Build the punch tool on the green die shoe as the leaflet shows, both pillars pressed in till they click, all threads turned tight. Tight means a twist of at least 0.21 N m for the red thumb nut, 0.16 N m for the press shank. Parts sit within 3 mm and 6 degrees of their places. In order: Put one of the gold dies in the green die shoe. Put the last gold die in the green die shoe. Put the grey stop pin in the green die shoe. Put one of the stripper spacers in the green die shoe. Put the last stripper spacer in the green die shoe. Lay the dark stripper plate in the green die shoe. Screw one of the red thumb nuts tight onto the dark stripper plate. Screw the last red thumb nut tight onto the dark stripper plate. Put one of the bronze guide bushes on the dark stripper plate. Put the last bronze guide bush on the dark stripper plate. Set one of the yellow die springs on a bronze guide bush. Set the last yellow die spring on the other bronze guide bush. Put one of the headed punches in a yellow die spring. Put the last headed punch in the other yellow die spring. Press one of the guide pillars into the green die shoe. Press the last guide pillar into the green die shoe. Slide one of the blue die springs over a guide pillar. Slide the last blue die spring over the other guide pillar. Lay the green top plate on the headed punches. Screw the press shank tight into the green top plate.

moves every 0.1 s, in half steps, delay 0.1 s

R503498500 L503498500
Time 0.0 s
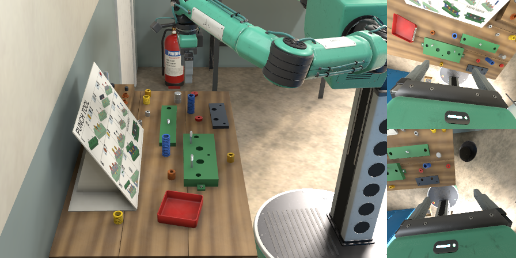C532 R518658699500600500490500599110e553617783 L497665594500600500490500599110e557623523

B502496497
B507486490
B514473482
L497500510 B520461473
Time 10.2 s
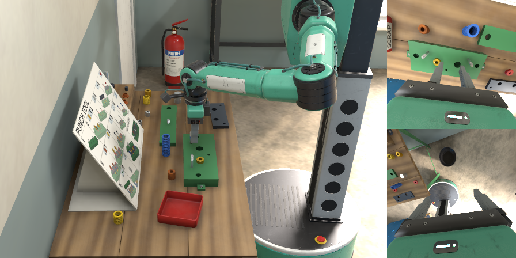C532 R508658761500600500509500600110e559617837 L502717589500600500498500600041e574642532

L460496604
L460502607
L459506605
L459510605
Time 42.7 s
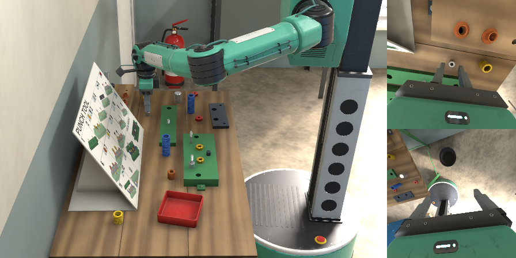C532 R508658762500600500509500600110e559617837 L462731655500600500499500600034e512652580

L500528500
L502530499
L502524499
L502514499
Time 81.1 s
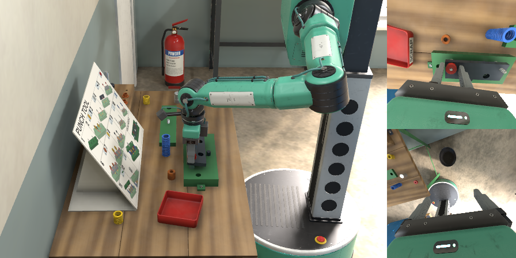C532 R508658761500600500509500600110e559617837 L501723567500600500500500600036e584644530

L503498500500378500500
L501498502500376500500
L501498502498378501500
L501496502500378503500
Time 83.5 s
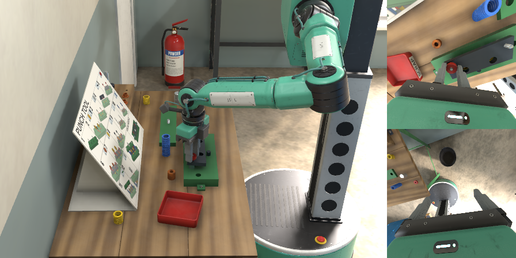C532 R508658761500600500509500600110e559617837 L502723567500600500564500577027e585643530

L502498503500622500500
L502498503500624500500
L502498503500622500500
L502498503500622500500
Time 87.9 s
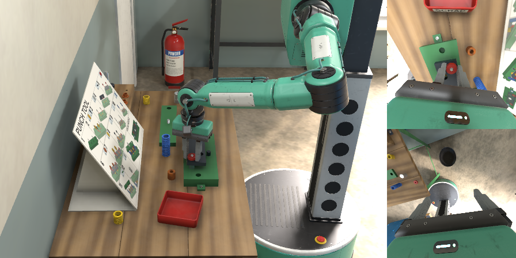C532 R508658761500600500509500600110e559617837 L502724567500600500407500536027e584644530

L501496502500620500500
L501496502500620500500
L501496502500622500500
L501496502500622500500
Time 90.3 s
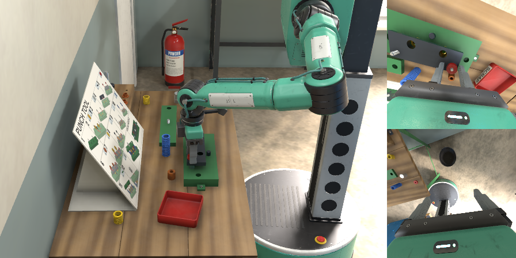C532 R508658761500600500509500600110e559617837 L501724567501600500513500401037e584645530

L503494500
L503478500498494501500
L502458503498486501500
L503438518500470500500
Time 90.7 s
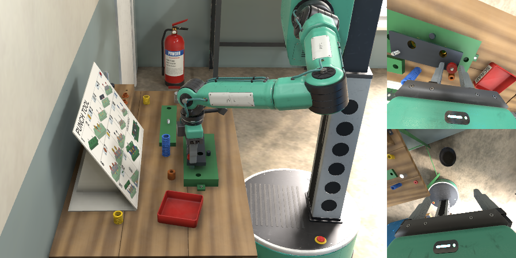C532 R508658761500600500509500600110e559617837 L502722567500600500514500401037e584644530

L503428535500454500506
L505450564500446500500
L504478586500444500500e468556507
L505498601500444500500
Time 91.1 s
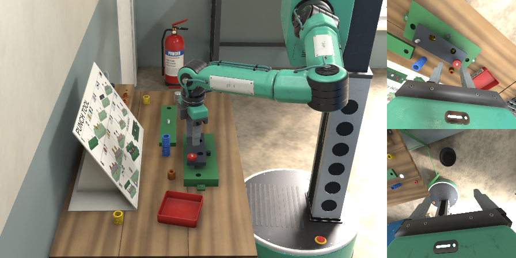C532 R508658761500600500509500600110e559617837 L502710574500600500543500410043e584644530

L504502606500442500500
L506504610500438500500
L505504608500438500500
L505504608500438500500
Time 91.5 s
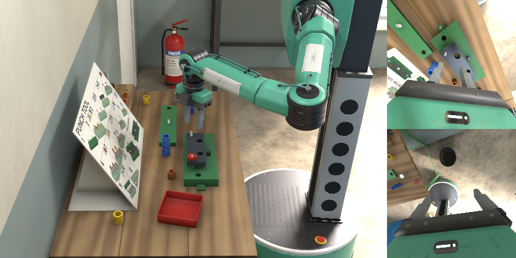C532 R508658761500600500509500600110e559617837 L502710596500600500576500435043e573660535

L505504608500438500500
L505502608500438500500e420552554
L506504610500438500500e415522553
L505502608500440500500e414502549
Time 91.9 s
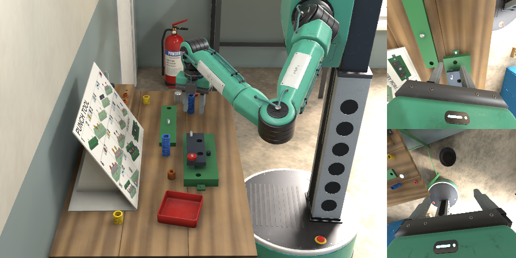C532 R508658761500600500509500600110e559617837 L503711619500600500597500475043e557676546

L505504608501438502500e413498557
L506502605501438502500e415496563
L506502605502440499500e416496572
L505502608502440499500e417488576
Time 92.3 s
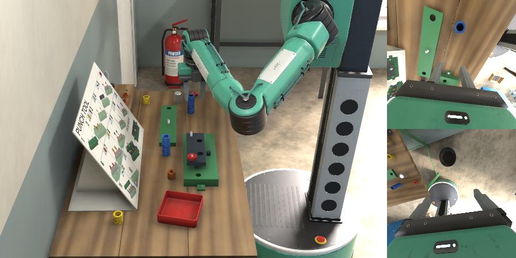C532 R508658762500600500509500600110e559617837 L504712642499600499598501520043e538676558

L505504608502438499500e422492583
L504502606501438502500e430496587
L506504605501438502500e437502594
L507502607500438500500e440492597
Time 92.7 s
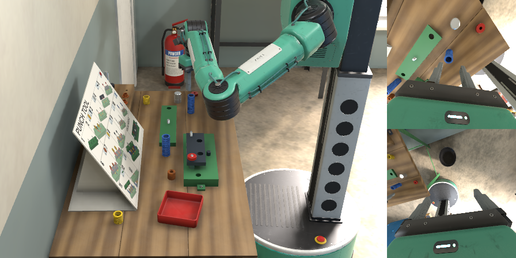C532 R508658762500600500509500600110e559617837 L504713665500600499580500560043e522675575

L506508605502438499500e447492596
L503526592501440502500e467512587
L503550575501442502500
L503566548501448502500
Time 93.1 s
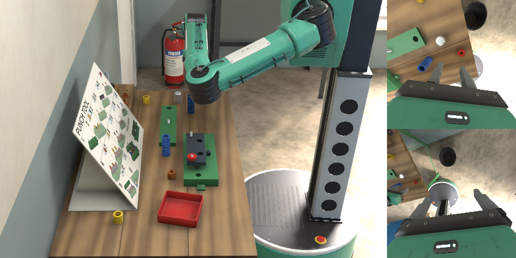C532 R508658762500600500509500600110e559617837 L505716687500600499546501589043e511675595

L502572523503454500500
L502556506502466499500
L504534499500480500500
L502514499501490502500
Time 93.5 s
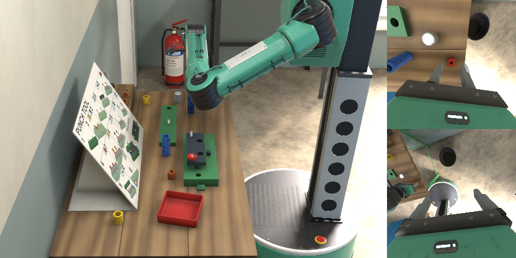C532 R508658762500600500509500600110e559617837 L505730694500600499514500599043e513684602

hold
hold
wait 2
L503498498
L502500496
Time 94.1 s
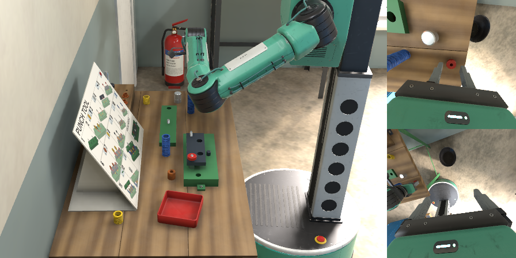C532 R508658762500600499509500600110e559617837 L505732694500600500510500600043e514686602

L502500496
hold
hold
L502512499
L502524499
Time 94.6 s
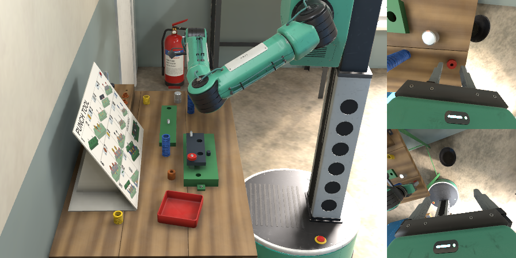C532 R508658762500600499509500600110e559617837 L505732694500600500510500600043e514686601

L503528498
L503522498
L502512499
hold
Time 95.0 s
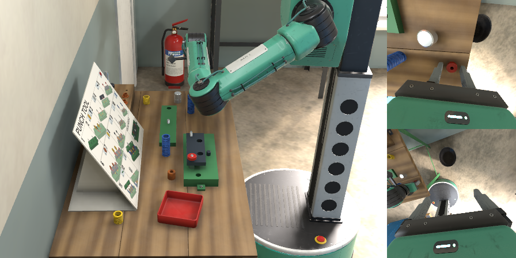C532 R508658762500600499509500600110e559617837 L505737694500600500510500600043e515688601

hold
L502498499500500500460
L502498499500500500460
L502498499500500500465
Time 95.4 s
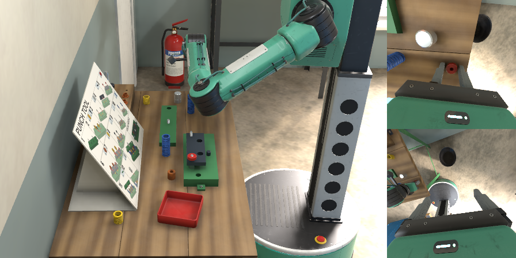C532 R508658762500600499509500600110e559617837 L505738694500600500510500600027e515688601

hold
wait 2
L502480496500492500500
L504460489500482500500
L509438468500468500500e497480475
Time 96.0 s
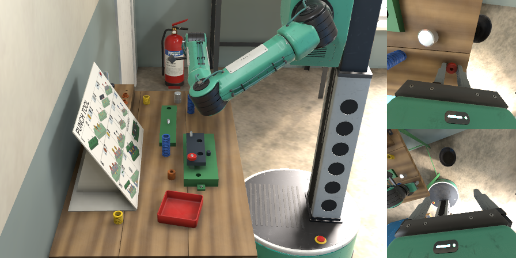C532 R508658762500600499509500600110e559617837 L505735694500600500506500600027e515688601

L517430445500456500500e505478454
L521436420500448500500e512464429
L524452408500448500500e517452413
L522464399499448498500
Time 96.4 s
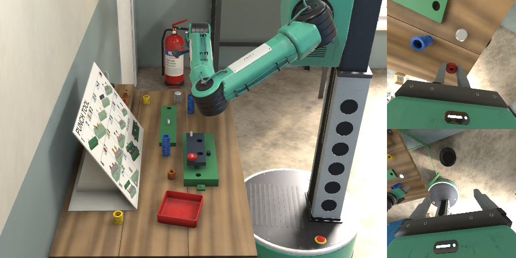C532 R508658762500600499509501600110e559617837 L509722681500600500473500596027e516683592

L518474397499448498500
L513482393499446498500
L509488391500446500500
L505490392498448501500
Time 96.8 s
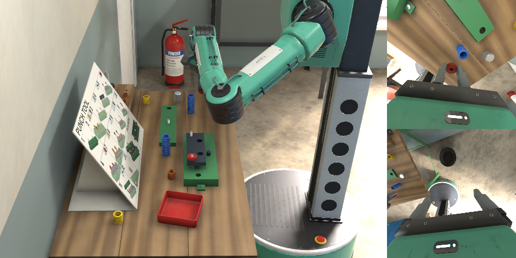C532 R508658762500600499509501600110e559617837 L512717659500600500438500579027e526677571

L500492393497448500500
L494494395500448500500
L489496394500448500500e580454426
L484494395500446500500e578450435
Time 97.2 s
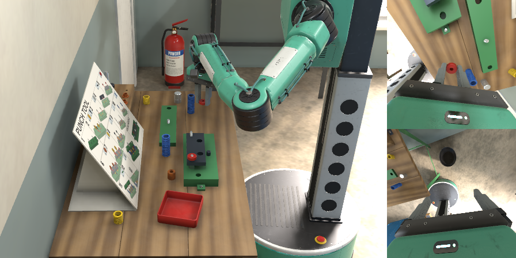C532 R508658762500600499509500600110e559617837 L511716636500600500413500549027e543671552

L481494397500446500500e574456448
L477494398498448501500e569468459
L472494399498448501500e561468468
L471498410498454501500e548468474
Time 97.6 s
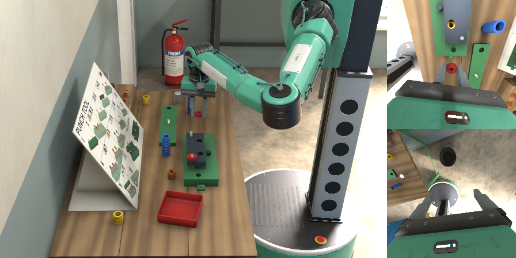C532 R508658762500600500509500600110e559617837 L506715614500600500401500512027e560661539

L474502425500460500500
L483510450500472500500
L492514476498482501500
L498510491
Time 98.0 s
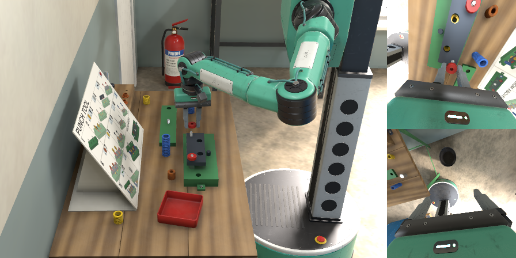C532 R508658761500600500509500600110e559617837 L501717600501600500401501486027e568655535

L502502499500498500500
hold
hold
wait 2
L501498504
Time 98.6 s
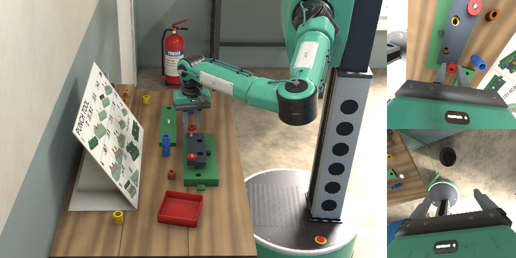C532 R508658761500600500509500600110e559617837 L501718599501600500401501484027e569655535

hold
hold
hold
L504504502
L502510503
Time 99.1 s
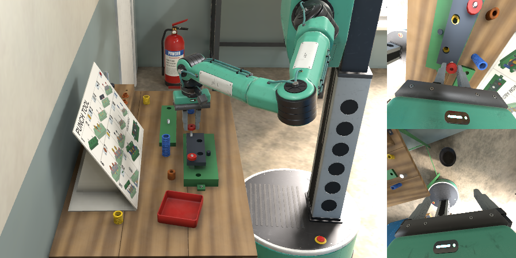C532 R508658761500600500509500600110e559617837 L501718600501600500401501484027e568656535

L501514502
L501514502
L503516500
L504518502
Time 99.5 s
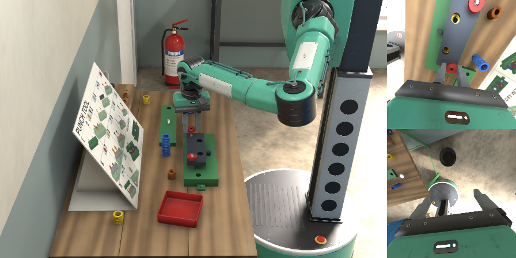C532 R508658761500600500509500600110e559617837 L501720600500600500401500484027e568657535

hold
L504504502
hold
hold
L504504502500546500500
